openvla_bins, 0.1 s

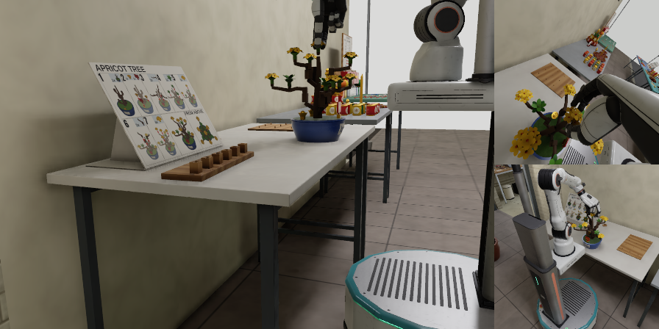R 245 -417 1442, -7 98 20, 24 -18 95, 44, tips 22 32 176, 34 98 178, 9 97 177, -14 61 79, -31 59 72. Base. Camera 945, -2 -98 -19

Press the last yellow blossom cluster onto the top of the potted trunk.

128 125 128 128 128 128 53 128 128 128 128 128 128 128 128 128 128 128 128 128 128 128 128 128 128
